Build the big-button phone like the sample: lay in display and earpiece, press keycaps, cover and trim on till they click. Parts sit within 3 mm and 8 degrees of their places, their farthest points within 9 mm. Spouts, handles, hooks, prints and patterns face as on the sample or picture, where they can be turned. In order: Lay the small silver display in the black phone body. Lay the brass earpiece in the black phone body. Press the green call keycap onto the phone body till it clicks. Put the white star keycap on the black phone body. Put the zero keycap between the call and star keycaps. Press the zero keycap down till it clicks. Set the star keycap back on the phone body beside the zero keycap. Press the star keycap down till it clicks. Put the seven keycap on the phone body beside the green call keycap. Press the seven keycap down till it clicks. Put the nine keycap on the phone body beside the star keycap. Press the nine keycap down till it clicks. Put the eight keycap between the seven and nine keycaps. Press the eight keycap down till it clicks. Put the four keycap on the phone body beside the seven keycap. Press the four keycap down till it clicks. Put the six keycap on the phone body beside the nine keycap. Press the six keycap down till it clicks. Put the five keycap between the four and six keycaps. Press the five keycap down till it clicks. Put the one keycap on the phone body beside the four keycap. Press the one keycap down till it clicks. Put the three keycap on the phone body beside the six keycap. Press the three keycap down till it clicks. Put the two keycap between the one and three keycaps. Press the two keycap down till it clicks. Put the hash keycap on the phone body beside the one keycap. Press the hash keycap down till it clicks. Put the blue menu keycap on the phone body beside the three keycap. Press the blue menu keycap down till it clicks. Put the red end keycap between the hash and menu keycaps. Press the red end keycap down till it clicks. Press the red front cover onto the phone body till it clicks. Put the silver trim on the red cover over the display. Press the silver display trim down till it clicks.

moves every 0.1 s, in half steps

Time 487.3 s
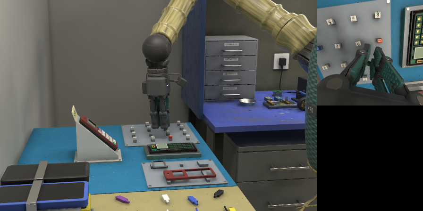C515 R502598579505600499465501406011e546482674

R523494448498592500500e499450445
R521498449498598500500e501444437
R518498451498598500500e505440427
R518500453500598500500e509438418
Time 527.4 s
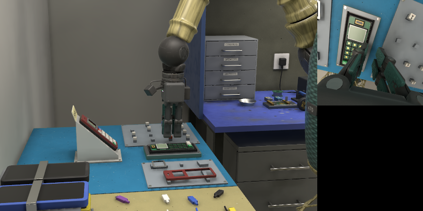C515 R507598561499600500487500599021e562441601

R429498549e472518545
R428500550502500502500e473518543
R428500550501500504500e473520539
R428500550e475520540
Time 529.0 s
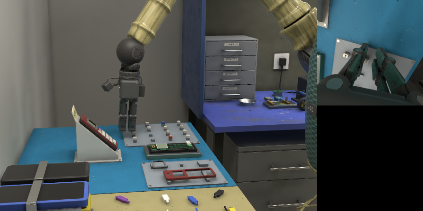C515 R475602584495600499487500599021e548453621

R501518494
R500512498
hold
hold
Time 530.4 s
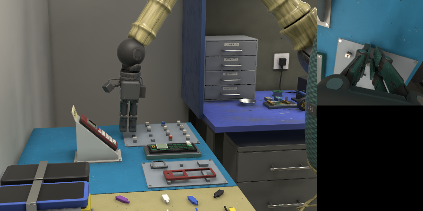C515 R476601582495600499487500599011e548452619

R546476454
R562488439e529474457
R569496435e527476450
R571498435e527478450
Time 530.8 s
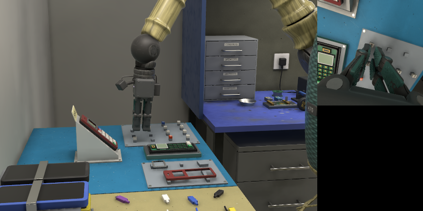C515 R488598570494600500487499599011e555445610

R568500437e527480450
R568500437e527482448
R567498434500500498500e527484448
R566500436
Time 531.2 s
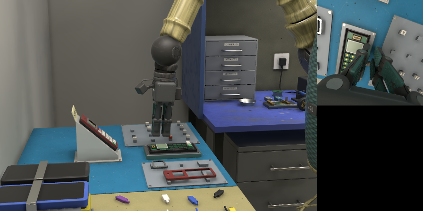C515 R503598556494600500487499599011e561441597

R556504446
R543506458
R530508474
R515510487
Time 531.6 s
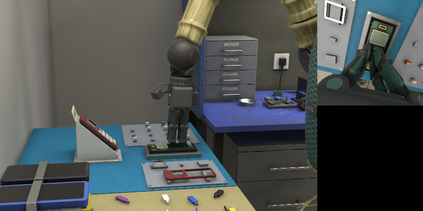C515 R513599546495600501487499599011e565440588

R505506495
hold
hold
R500506500
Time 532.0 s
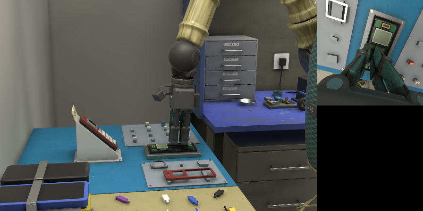C515 R514600546495600500487499599011e565440587

R500512498
R500510498
R500506500
hold
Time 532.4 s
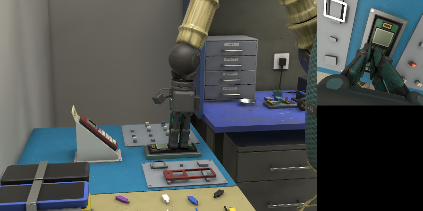C515 R514602546495600500487499599011e564441586

hold
hold
R502500500500500500510
R502500500500500500505
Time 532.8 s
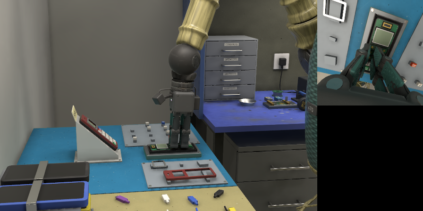C515 R514602546495600500487499599016e564441586

hold
hold
R500496500500500498500
R500490500502500492500
R502490500500500492484
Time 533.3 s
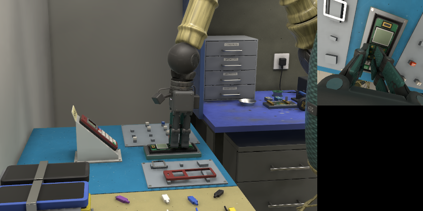C515 R514601546498600501487499599016e563441588

R500496500499500496500
R500498500500500498500
hold
R500502500
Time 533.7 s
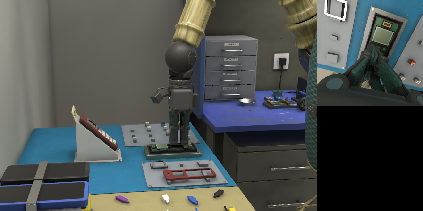C515 R514600546500600500487500599000e562441590

R502508500
R502512500
R500512498
R500516500
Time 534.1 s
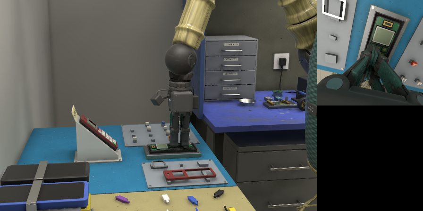C515 R514602546500600501487499599000e561442589

R500528500
R500534500
hold
hold
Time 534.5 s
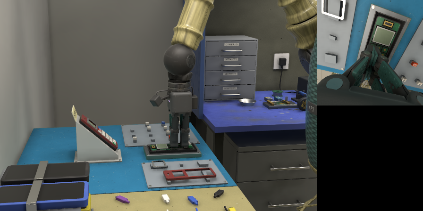C515 R514602546502600501487500599000e559443590

R502516500
R502500500
R502490500
R499484504500500502515
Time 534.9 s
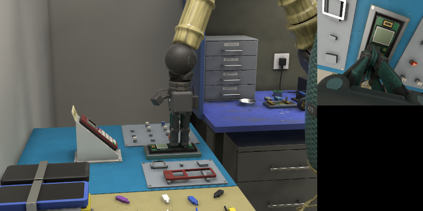C515 R514602546500600500487500599000e562442589

R494482521500498502500e506490528
R487486544e503492544
R478490565500496502500e501494553
R475496579500496502500e498496561
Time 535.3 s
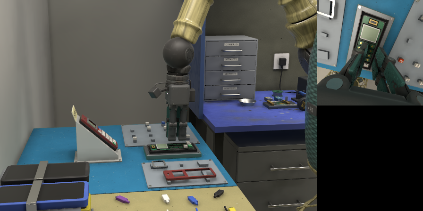C515 R511598555499600500485500599021e563440598

R474498585500496502500e497500563
R474500586502496502500e499502563
R474500585501496504500e500502561
R475502583501496504500
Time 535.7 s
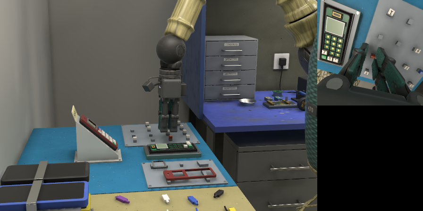C515 R506598574497600499482500598021e562441613

R477506571502496502500
R481508553502496502500
R489510532502496502500
R497510516500498502500
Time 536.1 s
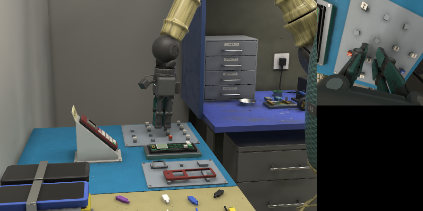C515 R502600586495600499479500598021e562442621

R499506506
hold
hold
hold
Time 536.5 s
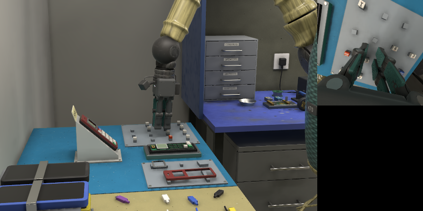C515 R502601587495600499479500598021e561442622

R501510496502498500500
R503518496
R503518496
R500510498
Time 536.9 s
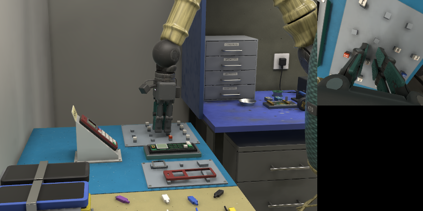C515 R502604587495600500478499597021e559443619

R500504500
R500502500
R500500500500500500485
hold
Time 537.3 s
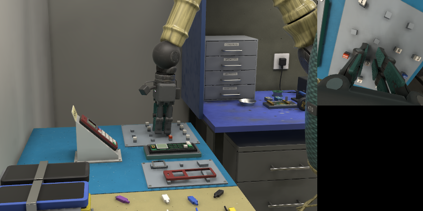C515 R502604587495600500478499597017e559444619

hold
hold
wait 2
R500492498
R503484496
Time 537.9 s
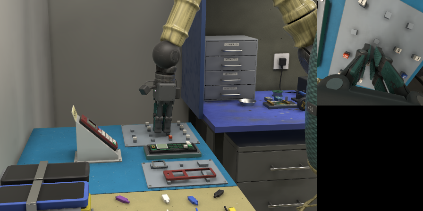C515 R502604587495600500478499597011e559443619

R508474481500502500500
R512468460500504500500
R520476433500506500500
R528488414
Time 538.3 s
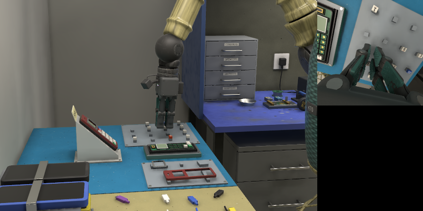C515 R505598578494600500481499598011e564440613

R532498406500504500500e508494434
R531500408498506500500e505498436
R527504420498506500500e504500442
R519506437498504500500e500502453
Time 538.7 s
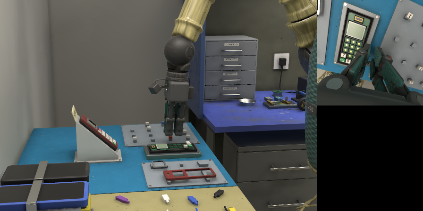C515 R511598559494600501484498599011e565439598

R512508460498504500500
R506508481498504500500
R504506493
hold
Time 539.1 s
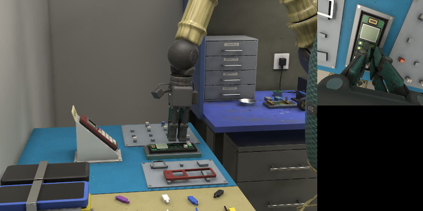C515 R513600553494600500487499599011e565439592

R500500500
hold
hold
R500506500
R500510500
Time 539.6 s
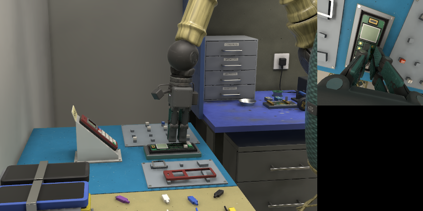C515 R513601553495600500487499599011e564440592

R500510500
R500506500
hold
hold
R500500500500500500510
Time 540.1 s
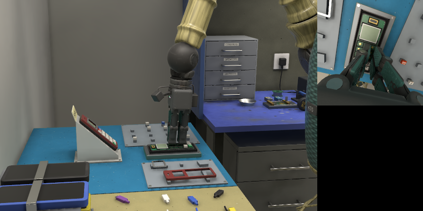C515 R513602553494600500487499599011e563440591

R500500500500500500505
hold
hold
hold
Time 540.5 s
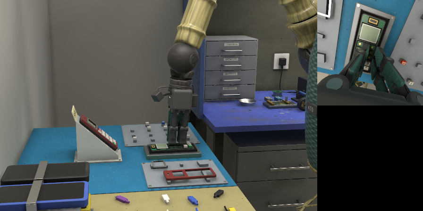C515 R513602553494600500487499599016e563440591

R502494500501500494500
R504490501502500490484
R502494500502500492500
hold
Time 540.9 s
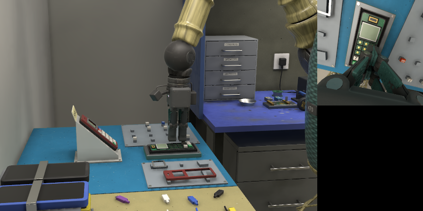C515 R513601553499600501487499599000e562441595

R500498498
hold
R502504500
R502510500
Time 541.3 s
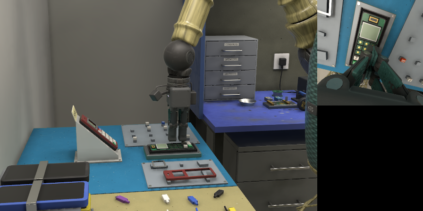C515 R513601553500600501487499599000e562441595

R500512500
R500512500
R500522500
R500534500
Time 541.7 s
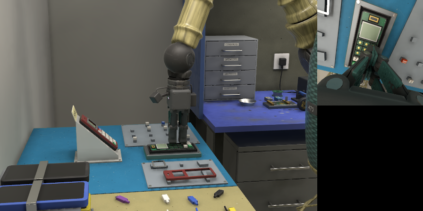C515 R513602553500600501487499599000e560442594

R500534500
hold
hold
R502516500
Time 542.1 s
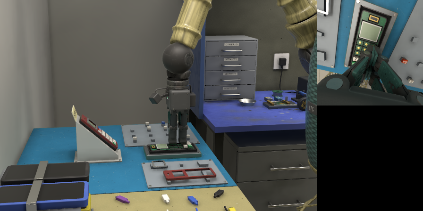C515 R513602553501600501487499599000e559442595

R500500500
R500490500
R502484500500498502515
R504484503500486500500
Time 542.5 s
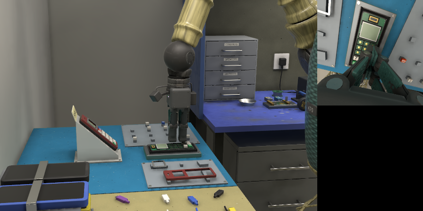C515 R513600553499600501486499599000e562441595

R505488507500470500500
R507494514500450500500
R511496517500432500500e483510572
R515496517500416500500
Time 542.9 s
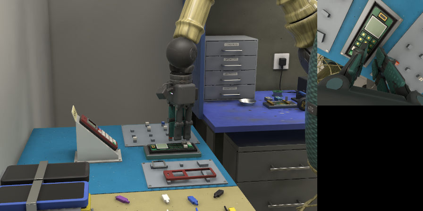C515 R515599556499600500452499587021e561441606

R517498518500404500500
R519500516500398500500
R519500518500396500500
R520500523500396500500e472542605
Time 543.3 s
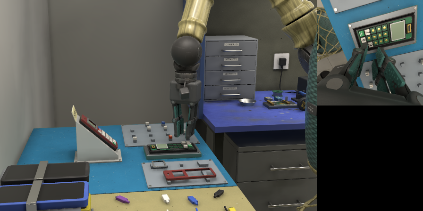C515 R519598560499600500405500530021e556447626

R521500525500398500500e476548605
R521502527500398500500
R521502529500396500500
R518502530500396500500
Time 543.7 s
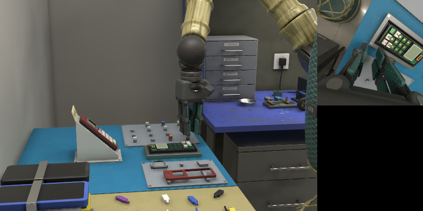C515 R523598566500600499412500453021e552457648

R517504534500398498500e491552584
R515504534502402500500e494554578
R513506533502408500500
R511508527500422500500
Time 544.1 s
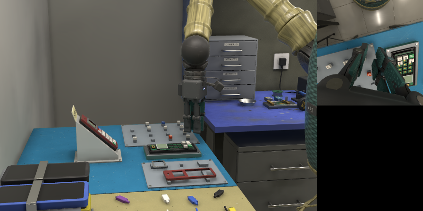C515 R527599573501600500467500405021e552468665

R506508520500438500500
R504508511502458500500
R503506505502474500500
R500502500500488500500
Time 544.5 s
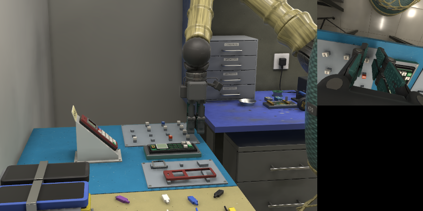C515 R528601576501600501502501400021e551472670

R500500500
Re497506505
hold
hold
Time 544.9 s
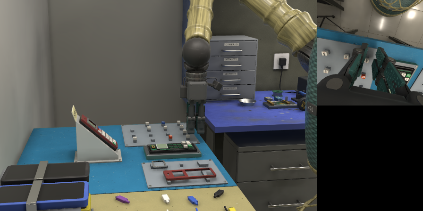C515 R528601577501600500503500400021e551473671

R500510502
R497518504
R497516504
R498510500
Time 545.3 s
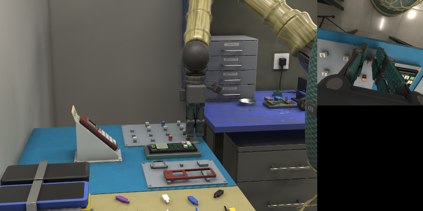C515 R527604577501600500503500400021e550474671

hold
hold
R502500500500500500488
hold
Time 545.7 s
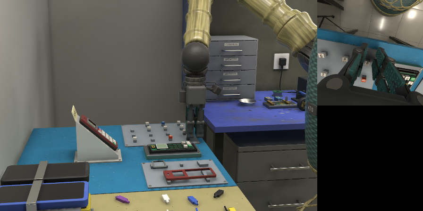C515 R527604577501600500503500400020e549474670

R500500500
hold
hold
R500500500500500500497
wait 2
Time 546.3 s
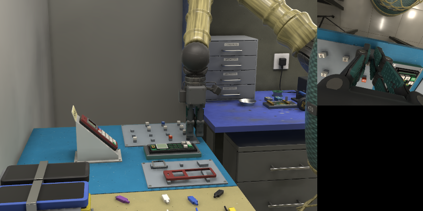C515 R527604577501600500503500400011e549475671

R500492498
R500484498500504500500
R499480494500516500500
R499480487500530500500
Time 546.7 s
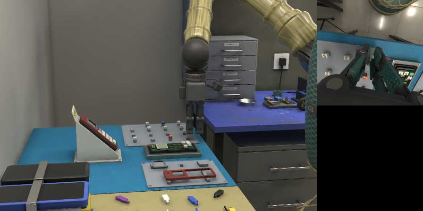C515 R527601576501600500495500400011e551473671

R495484476500548500500e502476470
R492486468500566500500e497470454
R490488461500584498500e497458436
R486490458500598500500e500450422
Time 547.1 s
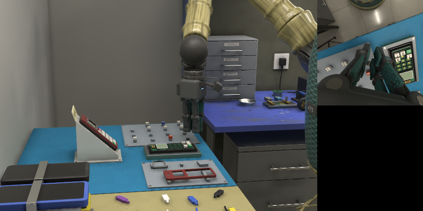C515 R525598569501600500443501418011e551465660

R484496458500602500500
R481498461500604500500
R481498463500604500500
R481498465500604500500e513456407
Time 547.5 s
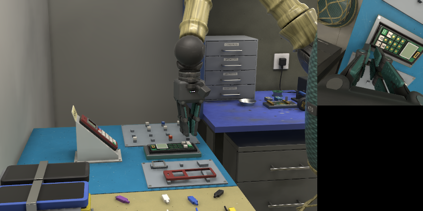C515 R521598561500600500401500483011e552454640

R480498467500604500500e517460408
R480500469500602500500e520462404
R479500471500602500500e523464401
R481500474500602502500e524468403
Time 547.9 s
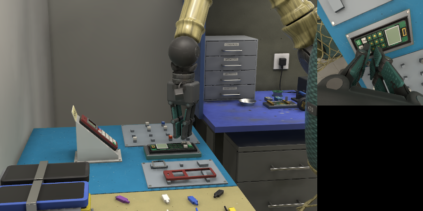C515 R516598554500600500418500558011e556446618

R484502478500598500500e523476407
R486504481500594500500e524482413
R488504481500578500500e519490426
R493506486500560500500e514494444
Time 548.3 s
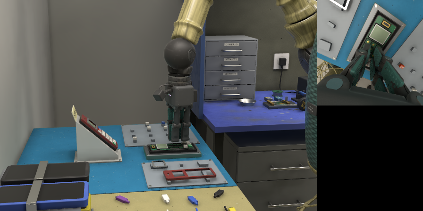C515 R513599550500600500470500595011e560442600

R495506493500542500500e508498461
R496504497500526500500
R498502500500512500500
hold
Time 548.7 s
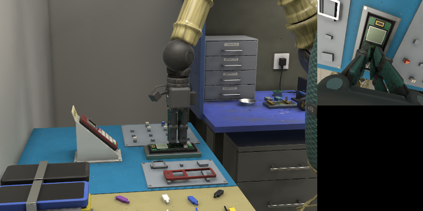C515 R513600549500600500487500599011e561441594

hold
R502504500
R502508498
R500508498
R500506500
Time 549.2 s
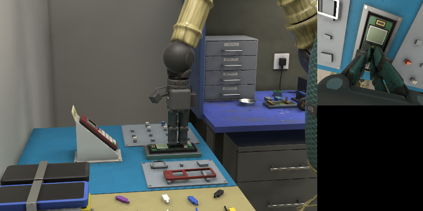C515 R513601549500600500487500599011e561442593

hold
hold
hold
R500500500500500500505
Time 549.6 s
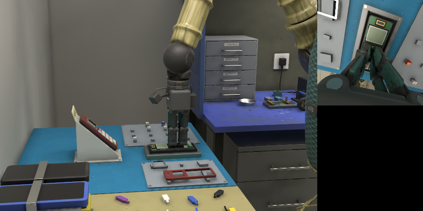C515 R513602549500600500487500599011e560442593

hold
hold
hold
R500498500
R502494500
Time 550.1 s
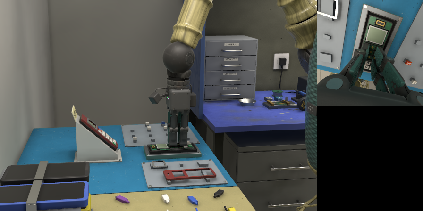C515 R513601549500600500487500599016e560442593

R504492501500500502484
hold
hold
hold
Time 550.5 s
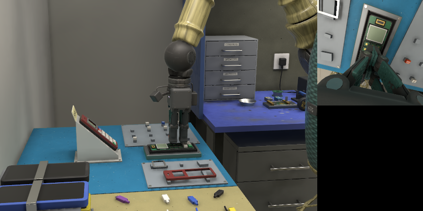C515 R513600549500600500487500599000e562441593

R500502500
R502506498
R504510499
R502512500
